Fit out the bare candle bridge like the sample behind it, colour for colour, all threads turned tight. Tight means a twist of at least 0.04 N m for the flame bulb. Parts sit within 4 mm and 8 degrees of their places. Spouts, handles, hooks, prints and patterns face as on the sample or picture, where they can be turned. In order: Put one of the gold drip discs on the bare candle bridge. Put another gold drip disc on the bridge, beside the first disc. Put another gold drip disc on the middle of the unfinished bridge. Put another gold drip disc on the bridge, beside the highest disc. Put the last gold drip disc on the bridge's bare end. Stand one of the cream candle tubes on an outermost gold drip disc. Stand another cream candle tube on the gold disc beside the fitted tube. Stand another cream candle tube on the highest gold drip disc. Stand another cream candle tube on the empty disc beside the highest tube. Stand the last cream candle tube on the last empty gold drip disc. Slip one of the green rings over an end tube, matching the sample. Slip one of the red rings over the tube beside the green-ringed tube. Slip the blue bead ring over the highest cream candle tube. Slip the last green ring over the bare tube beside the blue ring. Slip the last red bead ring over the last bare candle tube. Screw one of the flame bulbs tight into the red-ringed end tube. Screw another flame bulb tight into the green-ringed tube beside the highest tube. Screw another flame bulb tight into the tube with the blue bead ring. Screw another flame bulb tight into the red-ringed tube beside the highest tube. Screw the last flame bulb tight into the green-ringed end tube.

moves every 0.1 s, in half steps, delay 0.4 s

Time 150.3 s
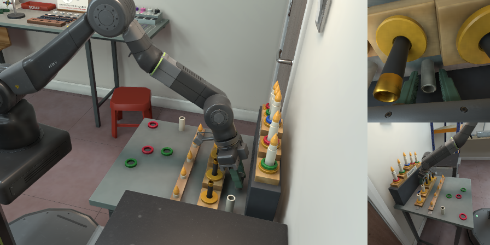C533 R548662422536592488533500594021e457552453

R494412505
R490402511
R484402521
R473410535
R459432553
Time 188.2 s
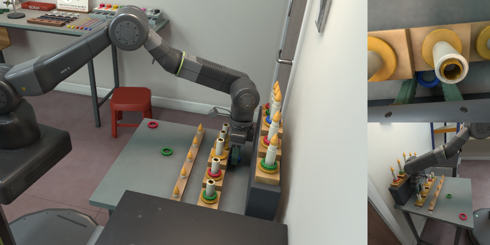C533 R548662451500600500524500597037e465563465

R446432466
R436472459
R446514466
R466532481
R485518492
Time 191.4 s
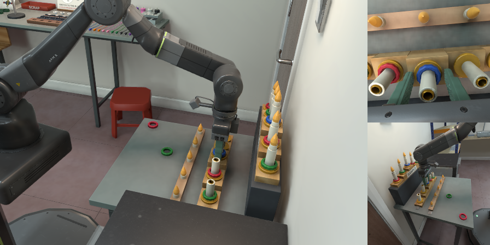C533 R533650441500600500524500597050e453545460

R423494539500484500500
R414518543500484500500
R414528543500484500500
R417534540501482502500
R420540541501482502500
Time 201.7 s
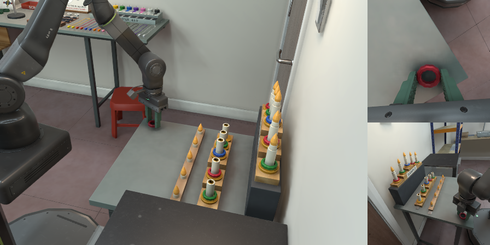C533 R478665500500600500428500569038e428528493

R596472461
R596474461
R598474460
R598472460
R596474461
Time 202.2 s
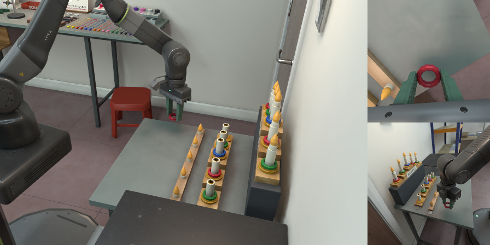C533 R500652492499600500428499569038e433529486

R595478463
R582490467
R563500474
R532502484
R509500496
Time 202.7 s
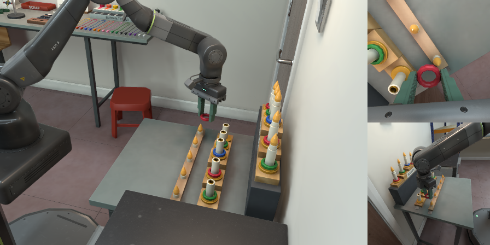C533 R527645481499600500428499569038e447540480

hold
hold
R497506499
R495514498
R495520498
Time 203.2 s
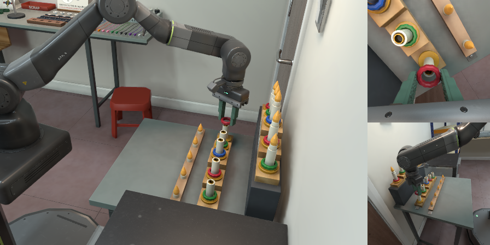C533 R542645476500600500428500569038e456551478

R497524499
R500540500
R498556501
R497550499
R497536499
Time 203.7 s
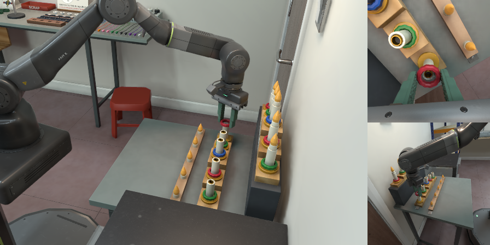C533 R541647476500600500428500569038e456551478

R497516499
hold
hold
hold
hold
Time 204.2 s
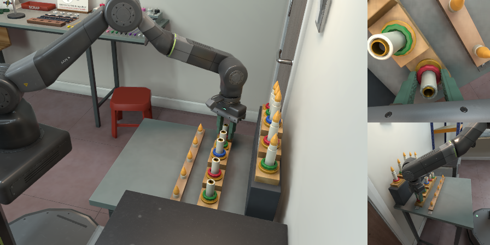C533 R541660476500600500428500569038e460557478

R497498499500500500511
hold
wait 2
R500484500
R500458500
R496436500500496500500
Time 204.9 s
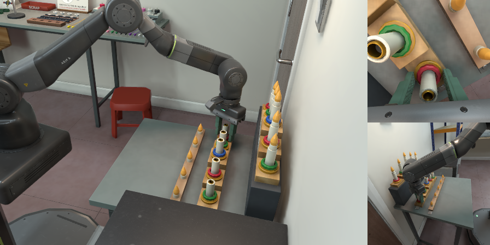C533 R541660476500600500428500569049e460557478

R494424501500488500500
R485430505500480500500
R470444512500474500500
R456468519500470500500
R445496524500468500500
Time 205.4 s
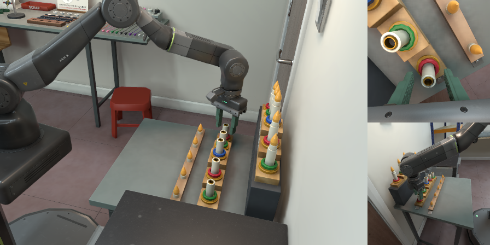C533 R541649476500600500425500566049e456552478

R441518526500468500500
R443528525500468500500
R449532522500470500500
R459534515500474500500
R474524510500482500500
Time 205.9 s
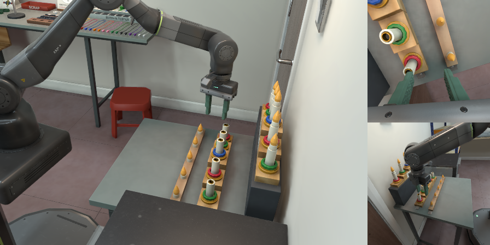C533 R531642481500600500411500546049e449542479

R487510504500492500500
hold
hold
hold
R500532500500500500481
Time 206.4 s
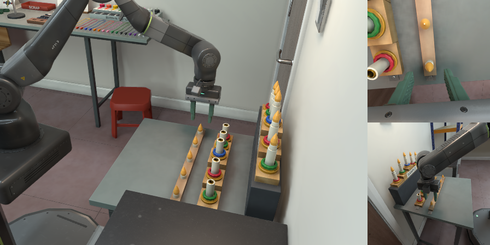C533 R521650485500600500403500524049e444538482

R500562500
R500560500
R497540499
R497518499
R497504499
hold
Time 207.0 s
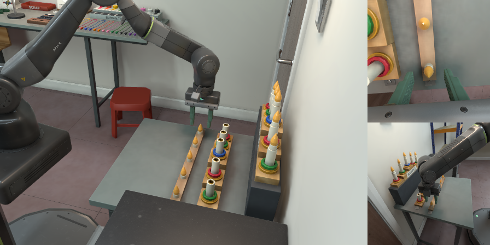C533 R521657485500600500403500524049e447542483

hold
hold
hold
R497498499502500499485
hold
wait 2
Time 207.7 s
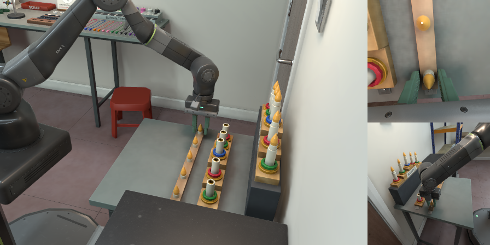C533 R521663485500600500403500524030e449544484

hold
R498498501500500500497
R498488501500484500500
R498468501500458500500
R503446496499430498500
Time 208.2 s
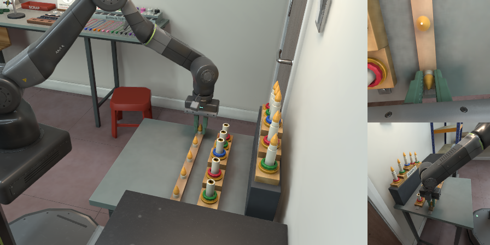C533 R521663485500600500403500524017e449544483

R510434493499410498500
R523436487500400500500
R540446481500396500500
R552458475500396500500
R560470472500396500500
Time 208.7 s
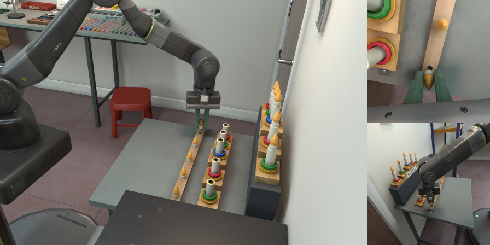C533 R522653485501600500403501476017e446540482

R560482472500400500500
R554492474499410498500
R537496480499436498500
R514498491500470500500
R501498497500492500500
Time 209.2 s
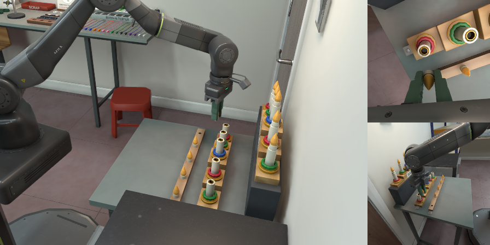C533 R535643479500600500457500410017e450543479

hold
hold
R497502499
R497506499
R498508501
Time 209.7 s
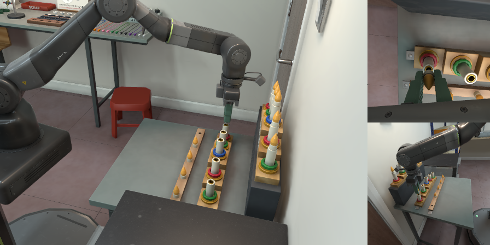C533 R542643476500600500494500400017e455550478

R498508501
R497508499
R497508499
hold
hold
R497500499499546498500
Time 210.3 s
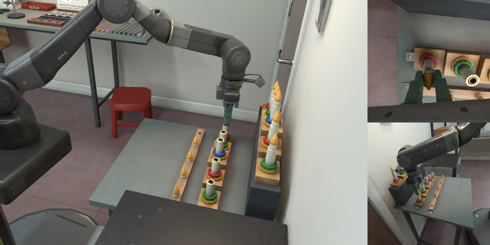C533 R542644476500600500494500400017e456550478

R497502499499592498500
R497502499502608499500
R497502499502610499500
R498502501500610500500
R498500501500610500500
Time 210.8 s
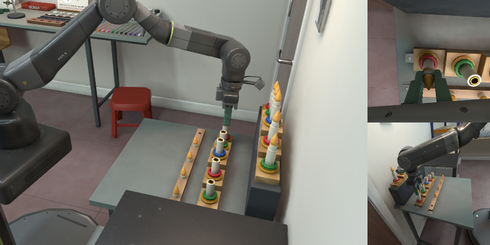C533 R542645476500600500470500404017e456551478

R498500501500610500500
R498500501500610500500
R498500501500610500500
R498500501500610500500
R498500501500610500500
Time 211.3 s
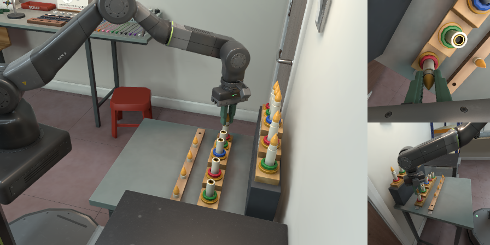C533 R542646476500600500406500467017e456551478

R498500501500610500500
R498500501502610499500
R498500501502610499500
R498500501500610500500
R498500501500610500500
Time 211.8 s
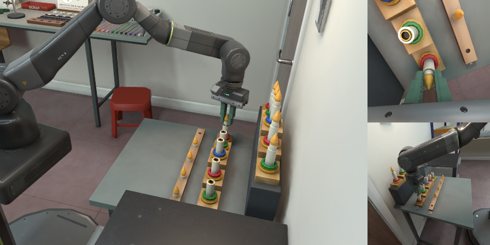C533 R541646476500600500424500565017e456551478

R498500501502608499500
R498500501502608499500
R497500499500610500500
R497500499500610500500
R497500499502610499500
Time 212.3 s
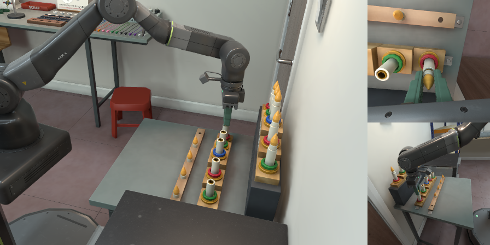C533 R541646476500600500517500598017e456551478

R497500499502610499500
R497500499500610500500
R497500499500610500500
R497500499502610499500
R497500499502610499500
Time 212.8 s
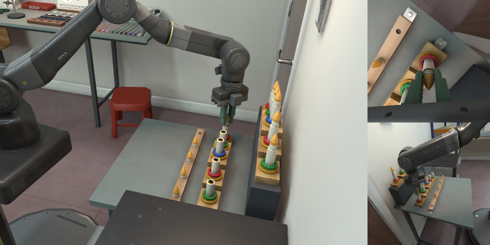C533 R541646476500600500597500526017e456551478

R497500499500610500500
R497500499500602500500
R497500499500564500500
hold
hold
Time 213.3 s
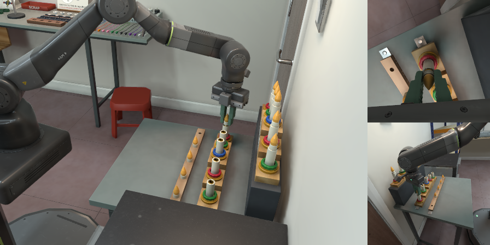C533 R542646476500600500571500429017e456551478

hold
R497500499500500500510
hold
hold
hold
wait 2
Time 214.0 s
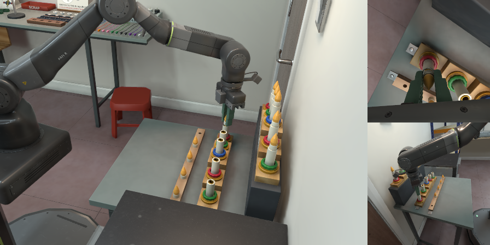C533 R542646476500600500538500408017e456551478

R498498501499474498500
R498498501499430498500
R497498499500400500500
R497496499500392500500
R497498499500390500500
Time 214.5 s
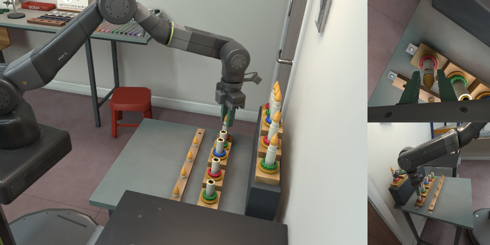C533 R542646476500600500541500409027e456551478

R498498501500390500500
R497498499500390500500
R497498499500390500500
R497498499500392500500
R498498501500392500500
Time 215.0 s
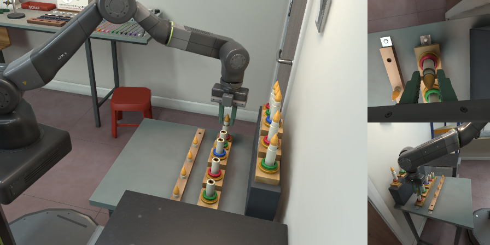C533 R541646476500600500598500480027e456551478

R497496499500390500500
R497498499500390500500
R499498498500390500500
R500498500500390500500
R497498499500390500500
